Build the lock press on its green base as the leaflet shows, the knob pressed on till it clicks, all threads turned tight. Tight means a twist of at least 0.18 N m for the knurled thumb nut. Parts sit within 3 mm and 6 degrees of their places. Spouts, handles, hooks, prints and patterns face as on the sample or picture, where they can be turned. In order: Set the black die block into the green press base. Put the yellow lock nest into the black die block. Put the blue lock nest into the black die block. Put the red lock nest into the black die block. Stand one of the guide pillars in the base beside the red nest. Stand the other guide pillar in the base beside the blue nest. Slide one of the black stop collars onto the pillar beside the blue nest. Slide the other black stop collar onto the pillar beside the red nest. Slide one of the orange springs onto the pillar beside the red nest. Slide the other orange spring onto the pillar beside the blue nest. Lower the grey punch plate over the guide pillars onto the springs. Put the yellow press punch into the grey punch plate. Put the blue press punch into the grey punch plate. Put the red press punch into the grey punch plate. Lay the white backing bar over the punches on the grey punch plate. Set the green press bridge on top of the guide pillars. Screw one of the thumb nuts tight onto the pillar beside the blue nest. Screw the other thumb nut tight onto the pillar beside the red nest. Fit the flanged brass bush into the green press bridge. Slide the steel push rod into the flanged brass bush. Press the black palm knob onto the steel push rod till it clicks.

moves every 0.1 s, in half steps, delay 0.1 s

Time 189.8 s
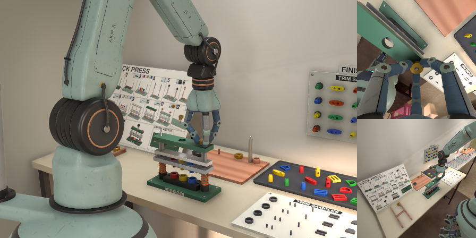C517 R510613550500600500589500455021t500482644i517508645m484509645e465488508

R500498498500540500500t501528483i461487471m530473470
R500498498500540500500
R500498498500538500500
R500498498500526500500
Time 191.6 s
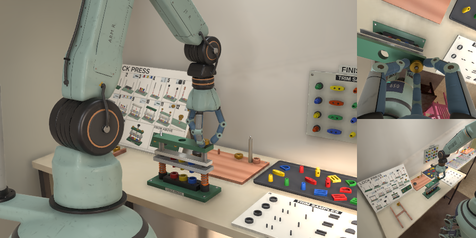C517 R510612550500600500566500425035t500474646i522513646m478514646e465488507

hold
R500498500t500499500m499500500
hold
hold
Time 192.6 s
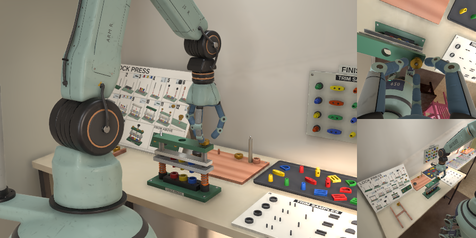C517 R510609550500600500566500425040t500472646i524514647m476514646e463487505

R507482513500490500500t500503499i496497498m503498499
R515470528500476500500t500510496i486492494m513492494
R528486555500454500500t500505499i493496498m506496498
R542510581500434500500t500511496i486492494m514492494
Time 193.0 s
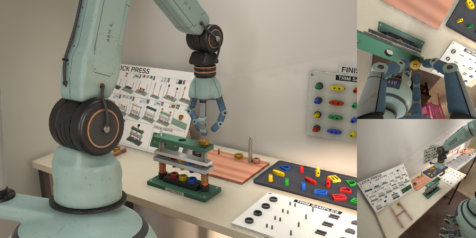C517 R512605554500600501575500434024t500478644i517510643m483510643e463487506

R549522594500426500500t500495503i507504504m493504504
R549522594500424500500i509505504
R549520592502424500500
R551520594502420500500
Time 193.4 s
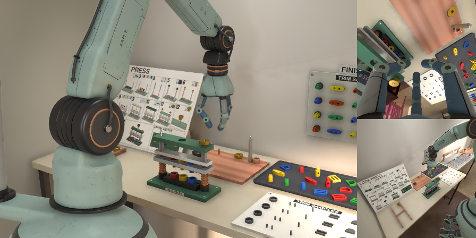C517 R522609574499600500599501484031t500476646i520511646m480511646e474495519

R549522594502422500500
R547522593502424500500
R549520592502422498500
R549524592502424498500
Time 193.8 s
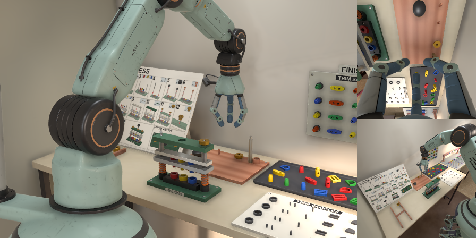C517 R533614594499600500591501542036t500474647i522513647m478513647e484508533

R540544579502436498500
R532568562502448500500
R520590536502468500500
R509602513
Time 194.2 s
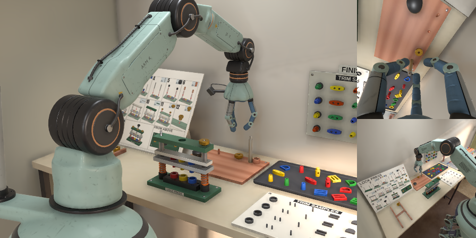C517 R541623609499600500566501575036t500474647i522513647m478513647e492527545

R502592502
R500564500
R500534500
hold
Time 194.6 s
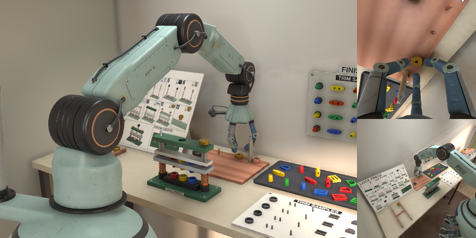C517 R542643610499600500562501578036t500474647i522513647m478513647e495538550

R500500498
hold
R500504500
R498522500498500498500
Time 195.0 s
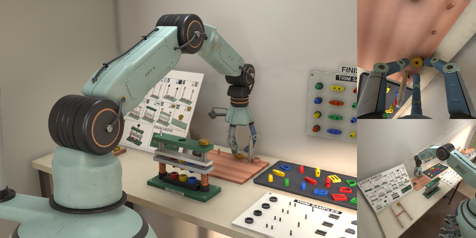C517 R542643610499600501563500578036t500474647i522513647m478513647e495538550

R498540500
R498532500
hold
hold
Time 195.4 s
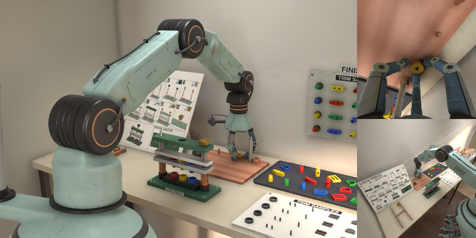C517 R542649610500600500563500578036t500474647i522513647m478513647e496542551

Rt500506500i496498500m505497500
hold
Rt500506500i495497500m505497500
Rt500506500i495497500m505497500
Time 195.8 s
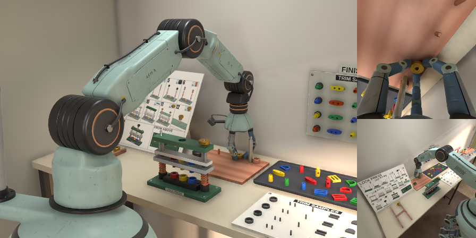C517 R542649610500600500563500578027t500479647i520511647m481511647e496541551

Rt500501499i499499499m502499499
Rt500506497i493496496m508496496
Rt500510495i487492493m514492493
Rt500514494i483491491m517490491
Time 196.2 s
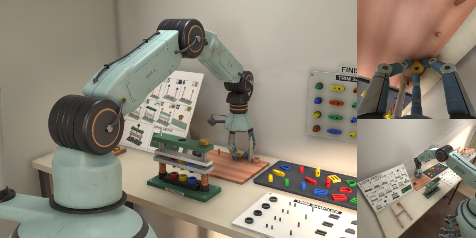C517 R542649610500600500563500578024t500481647i518510646m483510647e496541551

Rt500513494
hold
hold
R498474498500498500500
R494446495500492500500
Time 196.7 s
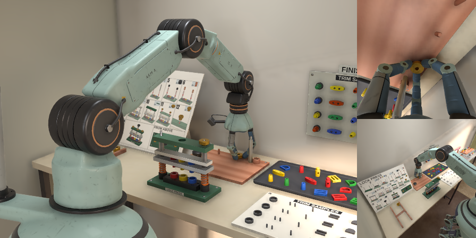C517 R542649610500600500563500578023t500482646i518510646m484510646e496541551

R477432486500472500500
R456438475500450500500
R443448468500434500500
R439460464498428502500
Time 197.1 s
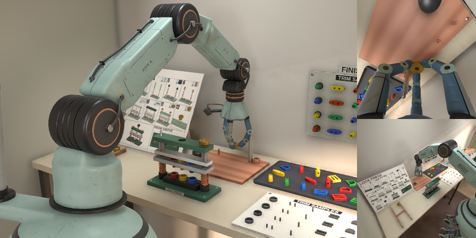C517 R537637607500600501545499589023t500482646i518510646m484510646e491529547

R439466464498426502500
R437466463500424500500
R437466463500426500500
R437464463498426502500
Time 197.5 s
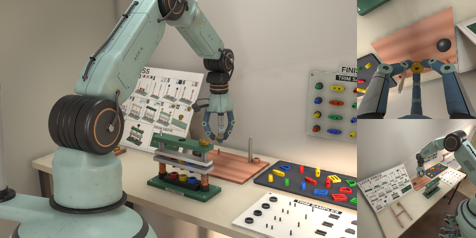C517 R523628599500600501491499600023t500482646i518510646m484510646e483515541

R437464463498426502500
R439466464498428500500
R439466464498426500500
R437466463498424502500
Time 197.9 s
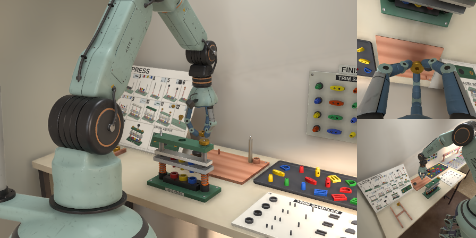C517 R510621591500600501440500580023t500482646i518510646m484510646e474503533

R439466466498426502500
R439466464498426502500
R439466464498428500500
R437464463500426500500
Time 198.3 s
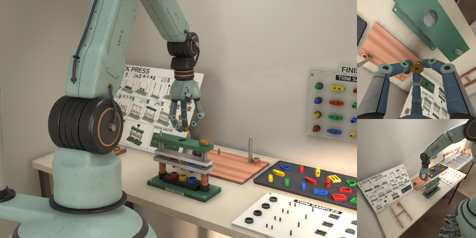C517 R496613584500600500406500535023t500482646i518510646m484510646e465495524

R437466463500426502500
R441470466498430502500
R458490476498448502500
R473508485498466502500
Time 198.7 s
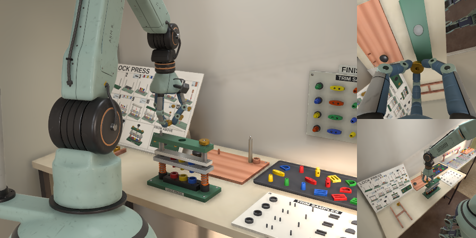C517 R483606576500600500402500481023t500482646i518510646m484510646e457488512

R487512493500484500500
hold
hold
hold
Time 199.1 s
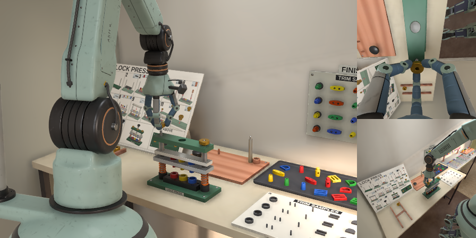C517 R479607574500600500406500466023t500482646i518510646m484510646e456487511

R504502500498500502500
R504506500
R504508500500500502500
R502508500
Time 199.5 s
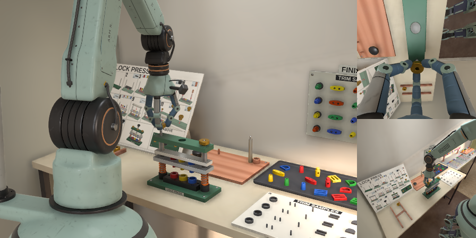C517 R479608574499600499406499466023t500482646i518510646m484510646e457488512

R500508500
R498508500i483492492m515489491
R500506500
hold
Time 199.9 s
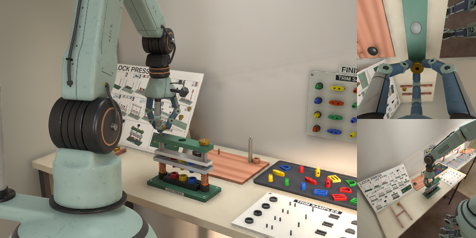C517 R479609574499600500406499466023t500482646i518510646m483510646e457488513

hold
hold
R500504500i485491492m517491490
R500508500
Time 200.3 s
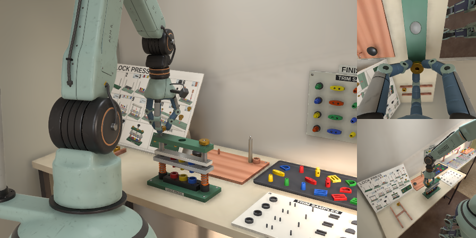C517 R479610574499600500406499466023t500482646i517511646m483509646e457489513

R500510500
R500508500500504500500
R502504500500520500500
R502500500500540500500
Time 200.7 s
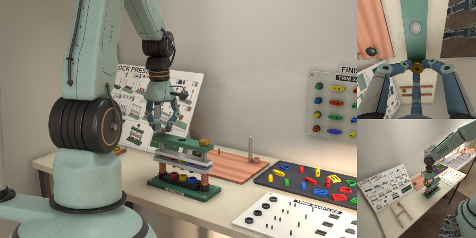C517 R479612574499600500406499467023t500482646i517511646m483510646e458489514

R502500500500564498500
R502500500500582498500
R502500498500590500500
R502500498500592500500
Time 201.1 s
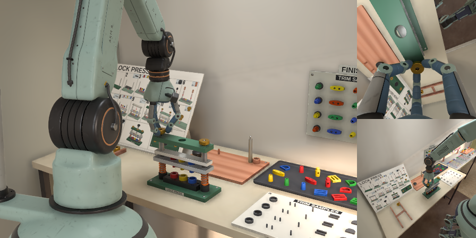C517 R479612573499600500401499511023t500482646i518511646m484510646e457489514

R502500498500594500500
R502500500500594500500
R500500500500594500500
R500500500500588500500t500511495m515489492
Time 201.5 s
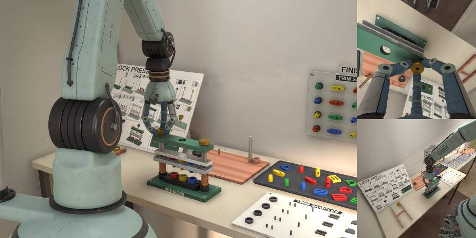C517 R479612573499600500431499572023t500482646i518511646m484510646e458489514

R502500500500556500500
R502500500
hold
hold
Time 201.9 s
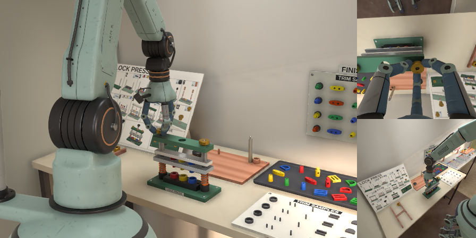C517 R479612573499600500466500594023t500482646i519510646m484510646e457489514

R509498511t500506497i491496496m507494496
R512496521t500499500i499500500m501500500
R495496526500500500500t500499500i501502500m497502500
R476498520t500499499i501504500m494504501
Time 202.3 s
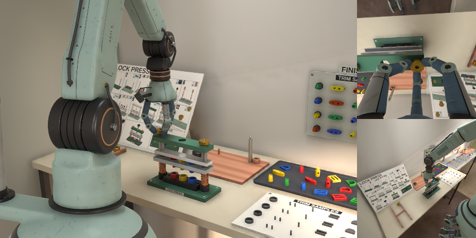C517 R480612574499600499466500594025t500479647i522508647m486509645e458489515

R464502494t500496498i507506500m489506501
R467502468t500499497i506504500
R498500458
R534500461m497501500
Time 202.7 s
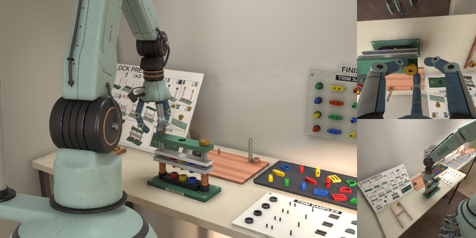C517 R475611574499600499467500594039t500471647i524513647m479513646e456488513

R552502485m500496499
R551500515t500500501m503493499
R525500545m501496500
R496500556m500498500
